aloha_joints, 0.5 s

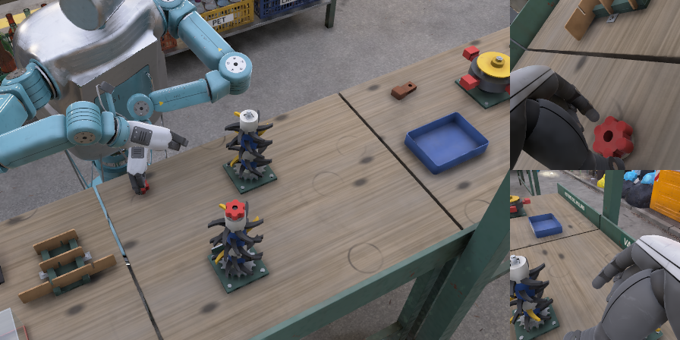R joints 124 54 -85 101 -62 59 -140, 517 -124 335, -24 58 -78, 93 38 0, 39, tips 15 10 124, 15 83 125, 6 44 74. L joints 90 1 -97 118 41 -77 73, 348 -129 34, 0 0 -100, -67 74 0, 32, tips 15 -14 124, 15 -78 125, 6 -43 74. Torso joints 207. Base. Camera 1241 -625 1274, -43 47 -77, 74 67 0
[1.576, 0.025, -1.686, 2.059, 0.710, -1.350, 1.279, 0.33, 0.015, -0.014, 0.124, 0.015, -0.078, 0.125, 0.006, -0.043, 0.074, 2.162, 0.948, -1.483, 1.766, -1.089, 1.026, -2.437, 0.40, 0.015, 0.010, 0.124, 0.015, 0.083, 0.125, 0.006, 0.044, 0.074, 0.207, 0.000, 0.000, 0.000]

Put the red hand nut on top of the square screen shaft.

[1.549, 0.018, -1.711, 2.044, 0.674, -1.338, 1.286, 0.20, 0.015, -0.022, 0.124, 0.015, -0.068, 0.125, 0.006, -0.043, 0.073, 2.162, 0.949, -1.483, 1.766, -1.089, 1.025, -2.437, 0.40, 0.015, 0.009, 0.124, 0.015, 0.083, 0.125, 0.006, 0.044, 0.074, 0.207, 0.000, 0.000, 0.000]
